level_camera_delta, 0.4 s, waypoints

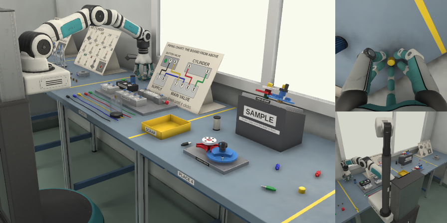R -139 573 2188, 0 100 0, 85 0 52, 33, tips 0 -24 146, 23 -8 147, 15 20 147, -15 20 147, -23 -7 147. Base. Camera 590, 0 34 94, 100 -1 0

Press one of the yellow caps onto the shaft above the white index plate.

R500501500501500500488t500505500i495502500m496495500r504495500l505501500 B500501500
